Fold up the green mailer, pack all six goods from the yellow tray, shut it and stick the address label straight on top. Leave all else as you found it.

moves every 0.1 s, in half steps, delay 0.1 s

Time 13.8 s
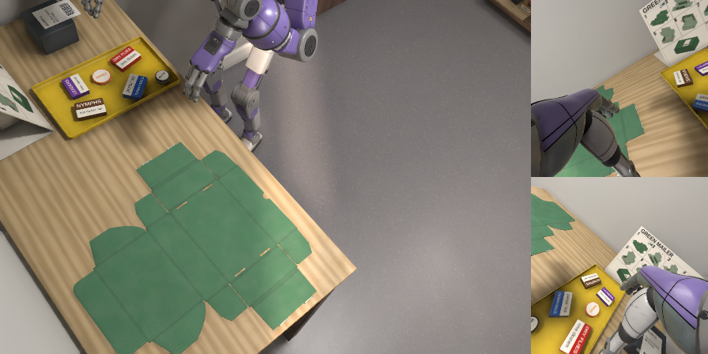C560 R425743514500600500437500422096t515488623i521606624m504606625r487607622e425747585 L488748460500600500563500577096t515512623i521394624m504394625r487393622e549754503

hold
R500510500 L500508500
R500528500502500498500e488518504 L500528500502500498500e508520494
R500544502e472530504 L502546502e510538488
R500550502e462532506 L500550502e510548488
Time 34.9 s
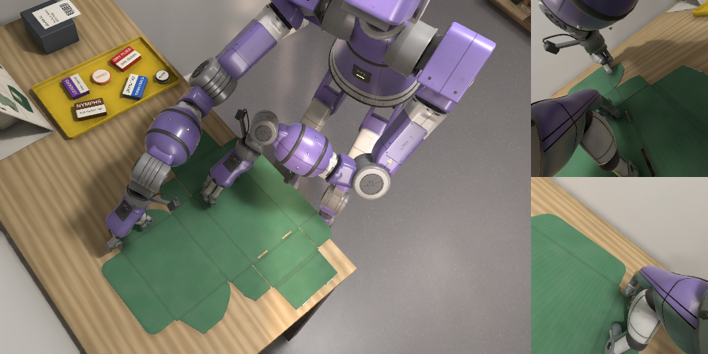C560 R451799374509599507426511434034t516515607i515585608m506543574r490540566e494746456 L504796411498600500574501567084t514503624i521405626m503404624r488404622e594764407

R504486504504500496500i501490499
R504468504506500494500i502488498
R504458504506500494500i502486498 Lt501498501
R506458504506500492500i502485497
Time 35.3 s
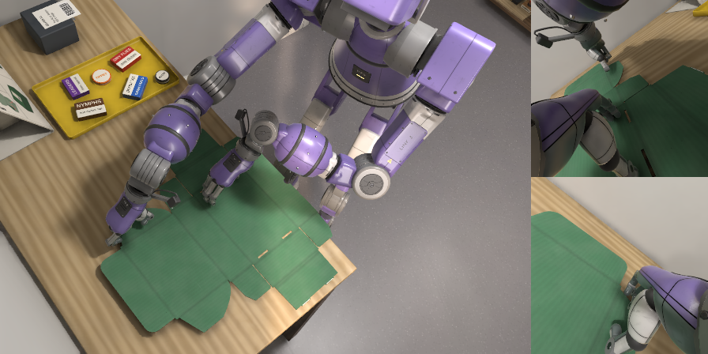C560 R452794375511599509426514434035t516515607i515587609m506543574r490540566e493745456 L504796411498600500574501567084t514504624i521405626m503404624r488404622e594764407

R510454506508500492500i502484497
R514448510508498492500i503484496
R516448512508498490500i503484496 Lt501495501i500501500
R518454514508500490500i503484496 Lt501494501m501500501
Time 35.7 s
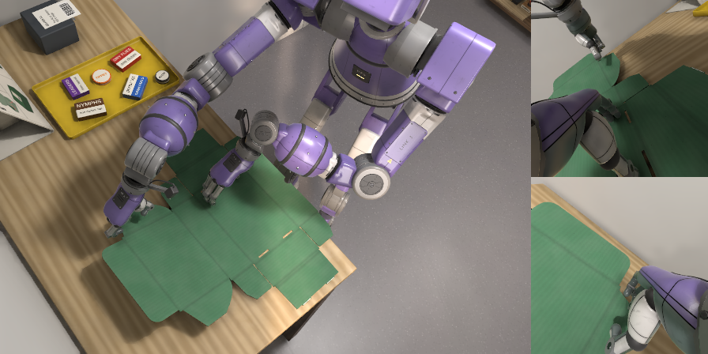C560 R453783376515598513427520435033t516515607i515582608m506543574r490540566e491741455 L504796411498600499574502567084t514505624i521405626m503406624r488404622e594764407

R524456516508500490500i502485497 Lt501493501
R526458518510498490500i502486497
R518476512i502488498 Lt501494501m501499501
R510494504i501494500 Lt501495501
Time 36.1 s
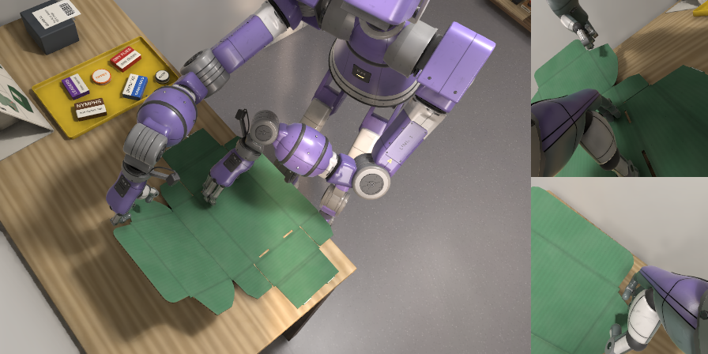C560 R457773380520596518428528436026t516515607i517569604m506543574r490540566e489738455 L504796411498600499574501567084t514505624i521405626m503405624r488404622e594764407

Ri499508503 Li500501500
Ri498511503 Li500500499
Lt500496500
Ri499505501 Li500499500
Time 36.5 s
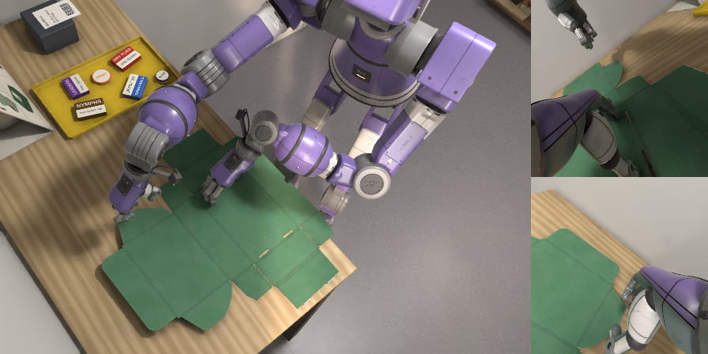C560 R458773380521596519429528436029t516515607i516575607m506543574r490540566e489738455 L504796411499600500574501567084t515505624i521406625m503405624r488404622e594764407

R488508490496500502500
R470520474490500510500i500501500 Lt500496501
R460542464488500514500e506498492
R462572466486500516500e510512496
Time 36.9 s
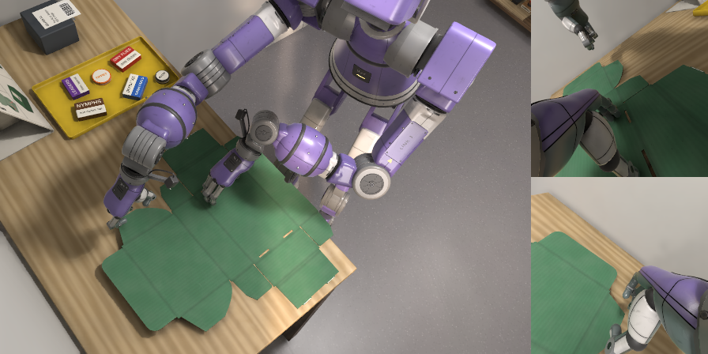C560 R453775376517597515428522435031t516515607i516578608m506543574r490540566e489738454 L504796411499600499574501567085t515505624i521404625m503405624r488404622e594764407

R470588474486500516500
R480596482488500514500
R488580490492500510500
R496560496496500504500
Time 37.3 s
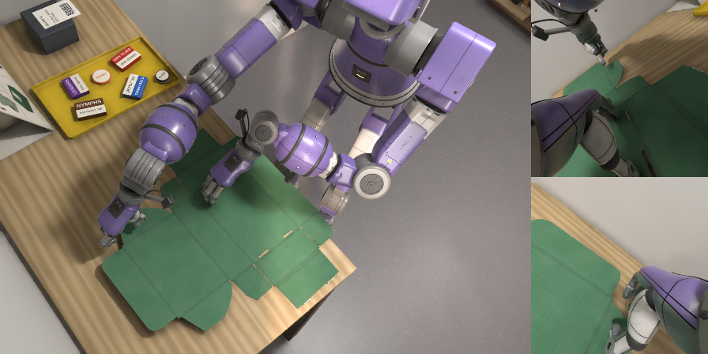C560 R448793371507600507426510433031t516515607i516578607m506543574r490540566e493741453 L504796411499600500574501567085t515505624i521405625m503405624r488404622e594764407

R500538500500500498500
R504516502504500494500
R508504506508500492500
R514500512510500490500
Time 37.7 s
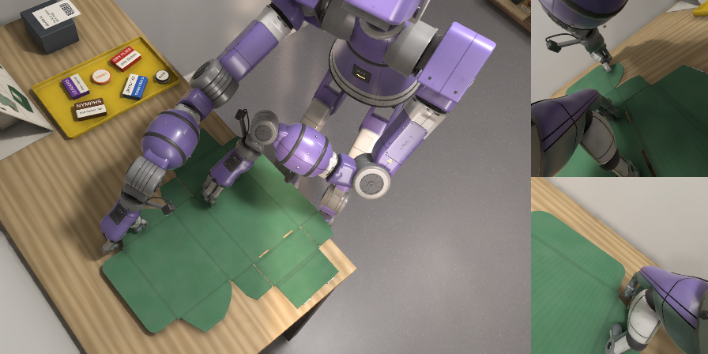C560 R448800372509599508426512434030t516516607i516578607m506543574r490540566e495742451 L504796411499600500574501567085t515505624i521405625m503405624r488404622e594764407

R516498516512500488500
R516498516512500486500
R512498510510500488500
R504498504
